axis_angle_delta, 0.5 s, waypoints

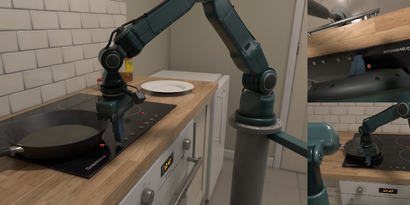R 490 19 940, -8 -7 -99, 70 70 -11, 0. Camera 638 681 1239, -34 -90 -29, -93 36 0

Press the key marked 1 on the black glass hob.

position: -4.5 -4.5 0.8; gripper: 0.0
